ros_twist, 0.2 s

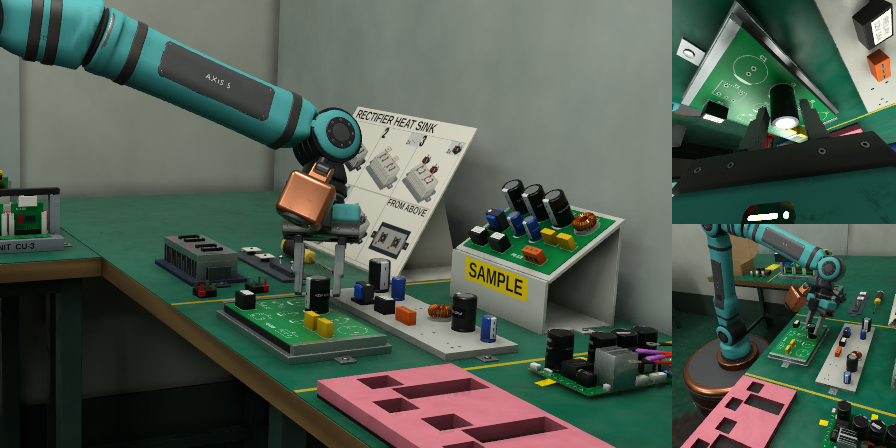R 543 -355 60, -33 -28 -90, 65 -76 0, 43. Camera -610 -1416 442, 73 66 -18, 67 -74 4

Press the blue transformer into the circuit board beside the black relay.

twist: {linear: {x: 0.001, y: -0.001, z: 0.067}, angular: {x: 0.00, y: 0.00, z: 0.00}}
gripper: {position: 0.043}
